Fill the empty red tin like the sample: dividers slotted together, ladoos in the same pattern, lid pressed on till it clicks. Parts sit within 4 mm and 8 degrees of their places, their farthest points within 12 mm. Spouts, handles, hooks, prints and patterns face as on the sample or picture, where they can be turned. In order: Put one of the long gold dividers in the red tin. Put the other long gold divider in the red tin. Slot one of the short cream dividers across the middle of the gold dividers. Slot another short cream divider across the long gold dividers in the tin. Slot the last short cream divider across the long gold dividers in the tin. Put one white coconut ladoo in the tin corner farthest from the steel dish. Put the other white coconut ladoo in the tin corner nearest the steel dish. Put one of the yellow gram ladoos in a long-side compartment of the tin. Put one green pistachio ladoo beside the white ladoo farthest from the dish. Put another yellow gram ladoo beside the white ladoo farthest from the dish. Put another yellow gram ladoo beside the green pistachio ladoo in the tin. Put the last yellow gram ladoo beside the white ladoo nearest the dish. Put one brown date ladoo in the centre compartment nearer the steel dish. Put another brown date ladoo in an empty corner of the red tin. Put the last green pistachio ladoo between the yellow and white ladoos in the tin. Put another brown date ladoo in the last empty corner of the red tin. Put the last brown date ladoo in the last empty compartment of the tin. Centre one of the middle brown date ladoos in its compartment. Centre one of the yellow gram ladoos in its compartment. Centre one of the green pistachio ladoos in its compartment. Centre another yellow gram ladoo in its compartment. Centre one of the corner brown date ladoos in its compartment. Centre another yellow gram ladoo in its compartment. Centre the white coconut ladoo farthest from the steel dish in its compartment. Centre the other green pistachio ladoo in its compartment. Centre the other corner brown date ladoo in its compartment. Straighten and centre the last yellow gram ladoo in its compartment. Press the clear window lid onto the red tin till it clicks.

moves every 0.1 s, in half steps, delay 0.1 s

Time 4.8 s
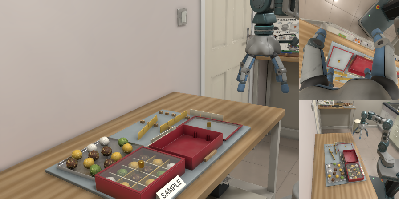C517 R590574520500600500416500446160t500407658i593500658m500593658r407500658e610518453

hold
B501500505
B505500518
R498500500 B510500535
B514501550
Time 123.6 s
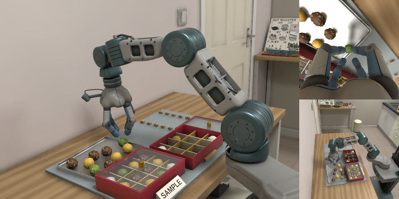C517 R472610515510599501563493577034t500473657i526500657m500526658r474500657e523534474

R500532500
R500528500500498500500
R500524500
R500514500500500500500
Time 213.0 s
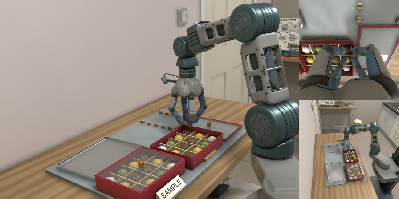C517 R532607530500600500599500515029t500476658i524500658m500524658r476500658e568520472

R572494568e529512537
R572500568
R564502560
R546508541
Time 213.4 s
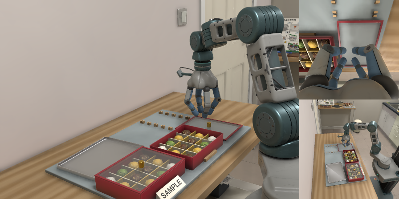C517 R547605544500600499599500515030t500476658i524500658m500524658r476500658e574522479

R526512525
R511510512
R505506505
hold
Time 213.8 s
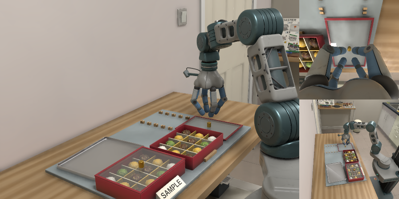C517 R552607549500600500599500515030t500476658i524500658m500524658r476500658e575524483

hold
hold
R500518500
R500536500
R500542502
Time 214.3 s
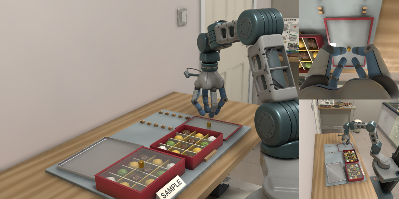C517 R552609549500600500599500515030t500476658i524500658m500524658r476500658e575524483

R502540500
R502534500
R500530500
R498518500
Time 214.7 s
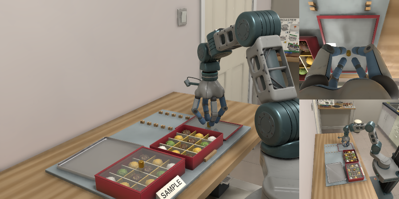C517 R553617549500600500599500515030t500476658i524500658m500524658r476500658e575526486

hold
R500502500
hold
Rt500505500i495500500m500494500r506500500
hold
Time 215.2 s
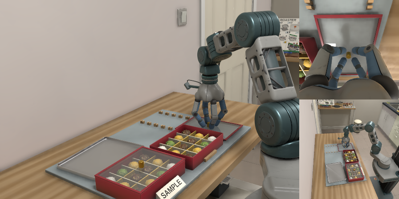C517 R553620549500600500599500515029t500476658i524500658m500524658r476500658e574526486

Rt500505500i495500500m500494500
Rt500505500i495500500m500494500r507500499
Rt500505500i495500500m500494500r507500499
Rt500505500i495500500m500494500
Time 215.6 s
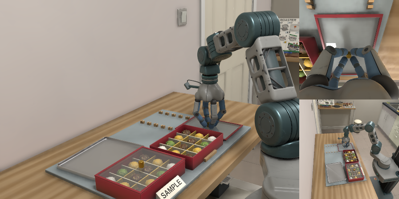C517 R553619549500600499599500515015t500483658i518500658m500517658r481500658e574526486

Rt500500499i494500500m500494500r506500500
Rt500502499i498500499m500497499r502500499
Rt500510495i488500493m500487492r512500493
Rt500518491i478500486m500477485r523500486
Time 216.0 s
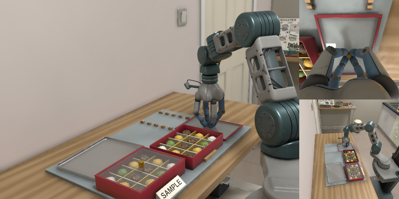C517 R553619549500600500599500515012t500483658i515500658m500514659r485500658e574526486

R500498500t500521488i471500481m500471480r529500481
R500480500
R500460500i473500482
R500444500
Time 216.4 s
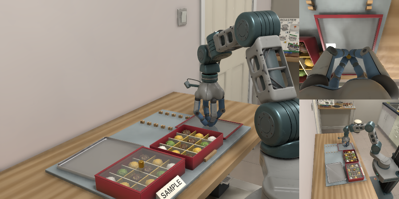C517 R553617549500600500599500515008t500485657i514500657m500513657r486500657e575526486

R500438498
R494438489500490500500
R487442478500478500500
R478462464500464500500e510490469
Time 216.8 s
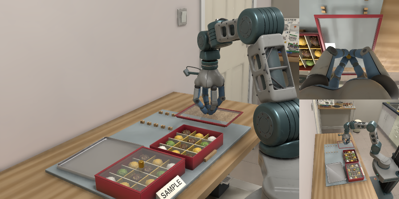C517 R552604547500600500598500520008t500485657i514500657m500513657r486500657e575523482

R473482451500452500500
R471494443500444500500
R467496444500444500500
R467498444498444500500
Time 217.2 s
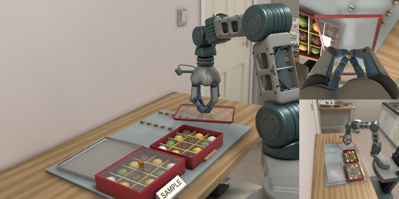C517 R546601537500600501585499553008t500485657i514500657m500513657r486500657e577521474

R469500443498444500500
R469500443500444500500
R469498443500444500500
R469498443498444498500
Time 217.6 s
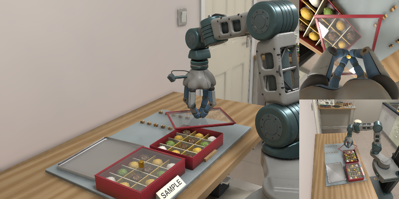C517 R539601525500600501556499583008t500485657i514500657m500513657r486500657e578519467

R469500443498446498500
R469500443498446500500
R469500443500444500500
R470504445500444500500
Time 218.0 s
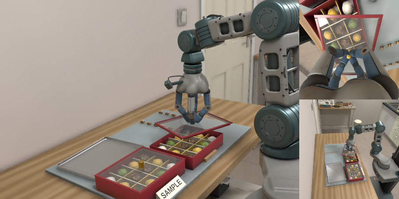C517 R532601513500600501517499598008t500485657i514500657m500513657r486500657e579517461

R470512447498450500500
R480522465498468500500
R493524485500484500500
R497518497
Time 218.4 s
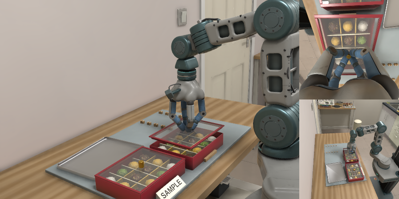C517 R527604504500600501487499599008t500485657i514500657m500513657r486500657e580517459

R500510498
hold
Rt500519489i473499482r528499481
hold
hold
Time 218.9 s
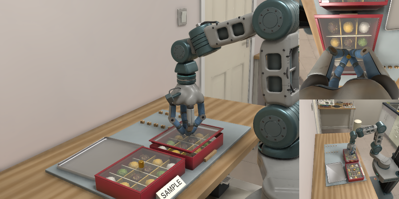C517 R527606503500600501486499599008t500485657i514500657m500513657r486500657e579517459

R500502500i473499482r528499481
R502508500500498502500i473499482r528499481
R502510500i473499482r528499481
R502508500i473499482r528499481
R500508500i473499482r528499481
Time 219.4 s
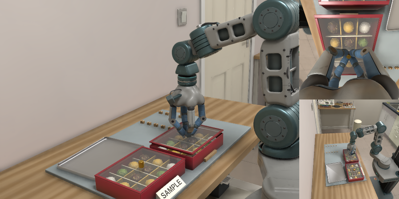C517 R527608503499600501485499599008t500485657i514500657m500513657r486500657e579517459

R500506500i473499482m499472481r528499481
R500504500i473499482m499472481r528499481
R500504500i473499482m499472481r528499481
R500508500i473498482m499472481r528498481
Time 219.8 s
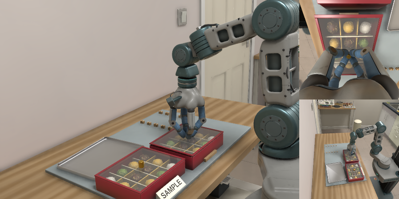C517 R527609503499600501485499599008t500485657i514500657m500513657r486500657e579517459

R500510500i473498481m499472481r528498481
R500516500i473498481m499472481r528498481
R500522500i473498481m499472481r528498481
R500526500
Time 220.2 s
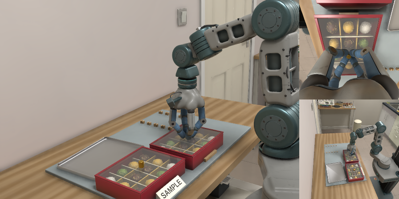C517 R527610503499600501485499599008t500485657i514500657m500513657r486500657e578517460

R500532500
R500532500
R500532500
hold
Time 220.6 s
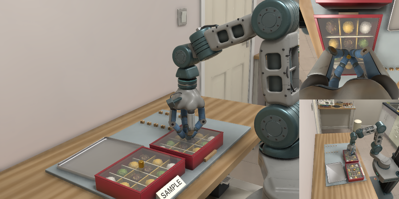C517 R527610504499600501485499599008t500485656i514500657m500513657r486500656e578517460

hold
R500520500
R500510500
R500502500
R500498500
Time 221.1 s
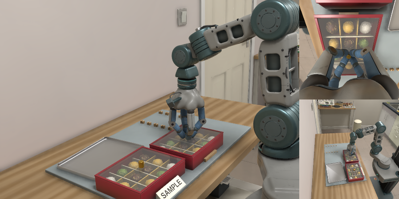C517 R527610504499600501485499599008t500485657i514500657m500513657r486500657e578517460

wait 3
Rt500510495i485500492m500485492r515500492
R500500500t500501500i499500500m500500499r500500499
Rt500498500i502500500m500502500r498500500
R500498500t500496500i504500500m500504500r496500500
R500482500t500489500i511500500m500512500r490500500e512500499
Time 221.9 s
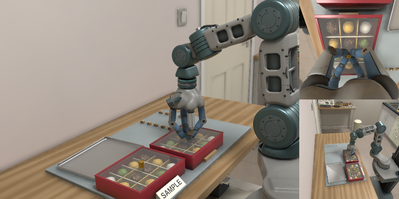C517 R527610504499600501485499599013t500483657i516500657m500515657r484500657e578517460

R500460500t500476500i524500500m500524500r477500500
R504444499t500481500i521500500
R503436497i513500500
R508432492i505500500
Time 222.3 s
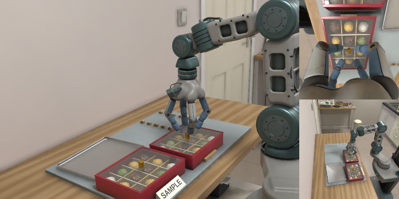C517 R527601503499600501485499599055t500462657i537500657m500536658r464500657e581517458

R519428486
R530426479
R539424473
R543426470
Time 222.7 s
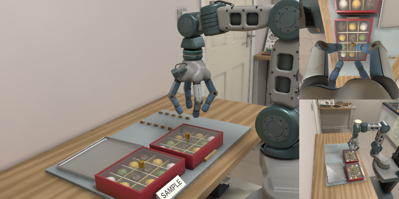C517 R532585500499600501485499599060t500460657i539500658m500539657r460500657e587517453

R542432468
R535446474
R525462482
R512480491e510500500
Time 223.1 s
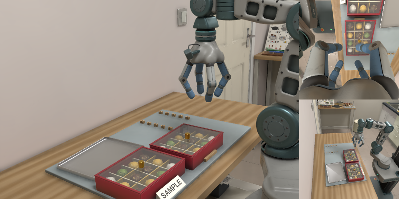C517 R541572494499600501485499599060t500460657i539500658m500539657r460500657e595518447

hold
hold
hold
hold
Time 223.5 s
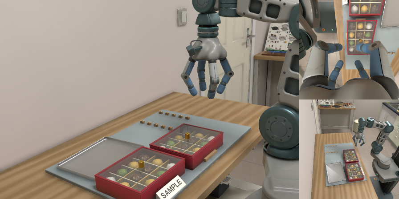C517 R541570493499600501485499599060t500460657i539500658m500539657r460500657e596518447

hold
hold
hold
hold
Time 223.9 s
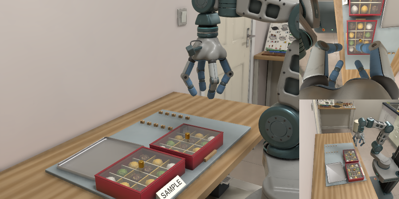C517 R541570493499600501485499599060t500460657i539500658m500539657r460500657e596518447

hold
hold
hold
